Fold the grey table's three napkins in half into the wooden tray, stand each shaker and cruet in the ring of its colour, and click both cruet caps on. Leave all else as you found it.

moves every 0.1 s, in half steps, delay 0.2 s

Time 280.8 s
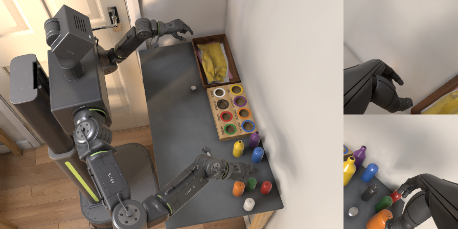C559 R545793357512599503598488518052t513507605i520572605m505571605r492534556l482533550e459739306 L502779516560579513423562484017t512481605i513439606m505464562r492466555l482467550e404811509

R539548443497500508500
R529540462498500506500
R516526481
hold
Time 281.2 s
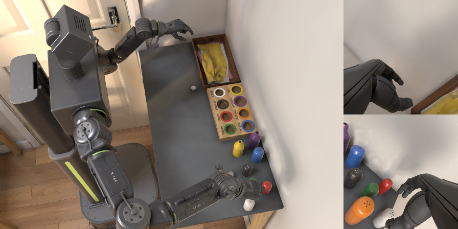C559 R553800344507600502598493517052t513507605i520572605m505571605r492534556l482533550e462739307 L502779516560579513423562484017t512481605i513439606m505464562r492466555l482467550e404811509

hold
hold
hold
hold
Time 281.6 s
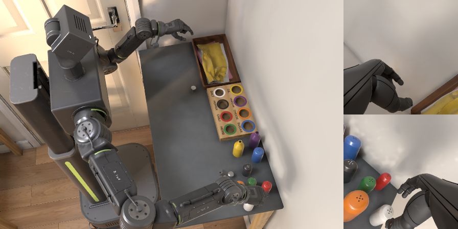C559 R556804342506600501598494517052t513507605i520572605m505571605r492534556l482533550e464739309 L502779516560579513423562484017t512481605i513439606m505464562r492466555l482467550e404811509

hold
R498498504
R498498506
hold
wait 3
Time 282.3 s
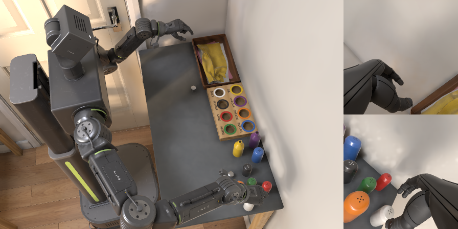C559 R556804342506600501598494517052t513507605i520572605m505571605r492534556l482533550e464739309 L502779516560579513423562484017t512481605i513439606m505464562r492466555l482467550e404811509

R496504500
R496512500
R496522500
R498530500
R496536500
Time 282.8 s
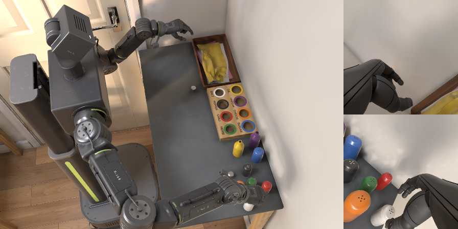C559 R555805342506600501598494517052t513507605i520572605m505571605r492534556l482533550e464739309 L502779516560579513423562484017t512481605i513439606m505464562r492466555l482467550e404811509

R496538500500500502500
R496538500
R498536500
R498532500
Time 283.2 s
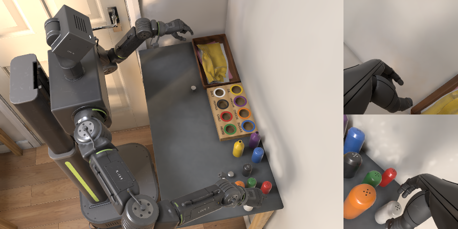C559 R555811342505600501598495517052t513507605i520572605m505571605r492534556l482533550e466740310 L502779516560579513423562484017t512481605i513439606m505464562r492466555l482467550e404811509

R498524500
R496514500
hold
hold
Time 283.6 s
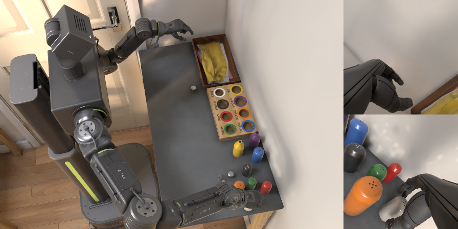C559 R555816342504600501598495518052t513507605i520572605m505571605r492534556l482533550e467742311 L502779516560579513423562484017t512481605i513439606m505464562r492466555l482467550e404811509

hold
Rt500502500i500497500m500497500
Rt500504500i500495500m500495500
Ri500495500m500495500
Rt500504500i500495500m500495500
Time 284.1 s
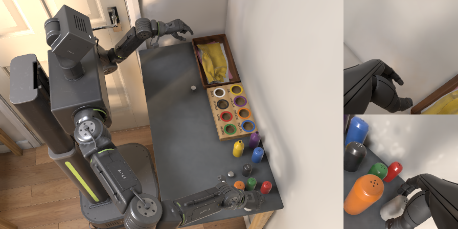C559 R555817342505600501598495517050t513507605i520570605m505570605r492534556l482533550e467742311 L502779516560579513423562484017t512481605i513439606m505464562r492466555l482467550e404811509

Rt500504500i500495500m500495500
Rt500504500i500495500m500495500
Rt500504500i500495500m500495500
Rt500504500i500495500m500495500
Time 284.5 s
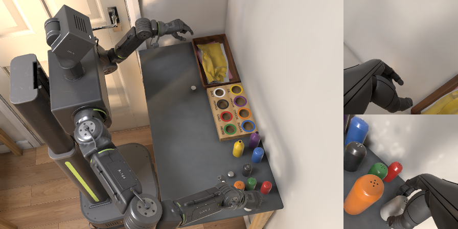C559 R555817342505600501598495517039t513512605i520564605m505564605r492534556l482533550e467742311 L502779516560579513423562484017t512481605i513439606m505464562r492466555l482467550e404811509

Rt500505500i500495500m500495500
Rt500505500i500495500m500497500
Rt500500499i500495500m500500499
Rt500504499i500499500m500497499r500500499
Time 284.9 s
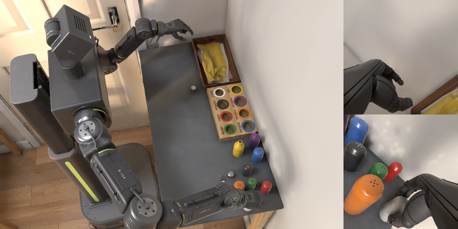C559 R555817342505600501598495517031t513515605i520558605m505560606r492534556l482533550e467742311 L502779516560579513423562484017t512481605i513439606m505464562r492466555l482467550e404811509

Rt500510498i499497499m500494498r500500498l500500499
Rt501514498i499496499m500493499r500500497l500500498
hold
Rm500494498r500500497l501500498
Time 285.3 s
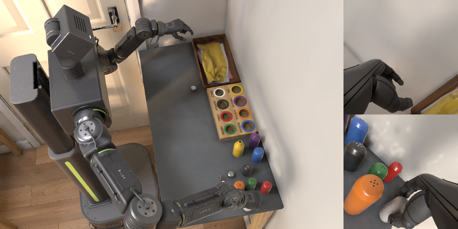C559 R555817342505600501598495517029t513516604i520557605m505559605r492534555l482533549e467742311 L502779516560579513423562484017t512481605i513439606m505464562r492466555l482467550e404811509

Ri499495499l501500498
Rr500500498
Rr500500498l500500498
hold
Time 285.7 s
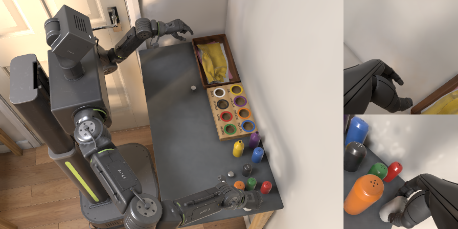C559 R555817342505600501598495517029t513517605i520557606m505559605r492534552l483533547e467742311 L502779516560579513423562484017t512481605i513439606m505464562r492466555l482467550e404811509

Rr500500498l500500498
hold
hold
Rr500501498l500501499
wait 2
R498478500
R498456500
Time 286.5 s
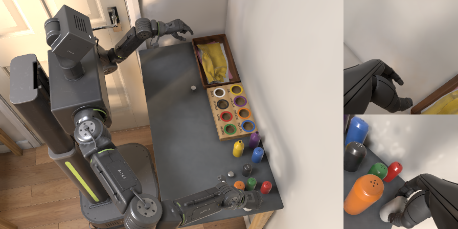C559 R555817342505600501598495517029t513517605i520557606m505559605r492534548l482534544e467742311 L502779516560579513423562484017t512481605i513439606m505464562r492466555l482467550e404811509

R496424500500500498500
R492402501
R481386513t500514497i500494498m500493498r500501499l500501499
R470386526t500515497m500492498
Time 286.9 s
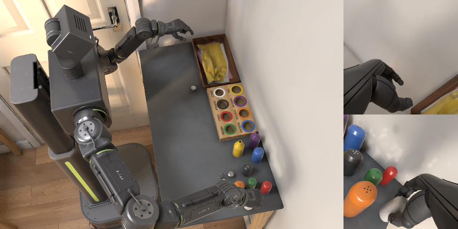C559 R555810341505600501598495517029t513517605i520557606m505559605r492534548l482534544e466741310 L502779516560579513423562484017t512481605i513439606m505464562r492466555l482467550e404811509

R464412545t500516496i499493498
R461444563m499492497r499501500
R459474581
R461490593m499491497
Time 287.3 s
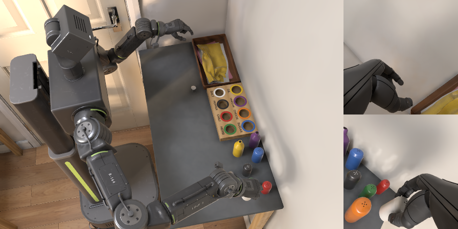C559 R551793346506600501598494517028t513517605i520556605m506559606r492535547l482535543e460739306 L502779516560579513423562484017t512481605i513439606m505464562r492466555l482467550e404811509

R459496607
R461498615
R460498623e553484534
R462500627e563476545
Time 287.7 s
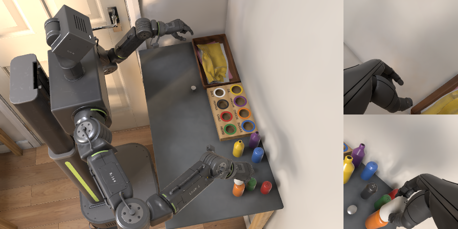C559 R545791360505600501598494517028t513517604i520557605m505559605r491536547l482535543e462739307 L502779516560579513423562484017t512481605i513439606m505464562r492466555l482467550e404811509

R464498632e570476554
R466498630
R470498628
R474500622
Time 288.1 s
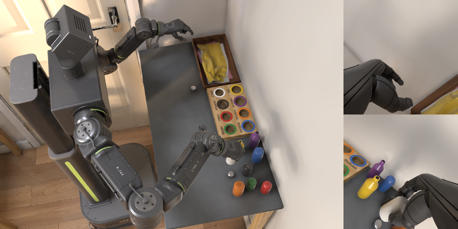C559 R539792381505600501598494517028t513517604i520557605m505559605r491536547l482535543e470736313 L502779516560579513423562484017t512481605i513439606m505464562r492466555l482467550e404811509

R478502621
R480504621e571488592
R484506621e568490600
R488510621e564490607
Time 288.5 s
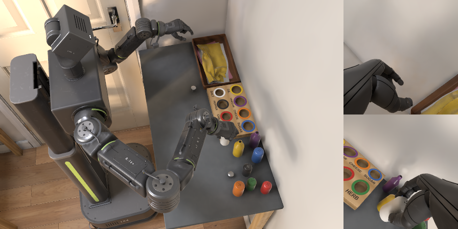C559 R536792401505600501598495517028t513517604i520557605m505559605r491536547l482535543e482734325 L502779516560579513423562484017t512481605i513439606m505464562r492466555l482467550e404811509

R491512620
R495514620
R497514620
R497516620
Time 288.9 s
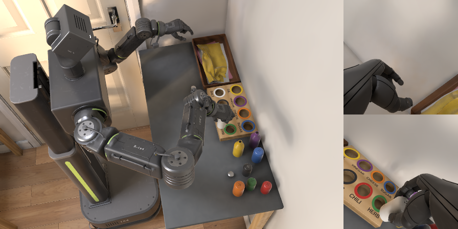C559 R534794420505600500598495517028t513517604i520557605m505559605r491536547l482535543e493732341 L502779516560579513423562484017t512481605i513439606m505464562r492466555l482467550e404811509

R499518618e529514619
R499522618e520504622
R501524614e512496627
R503526613e505504621
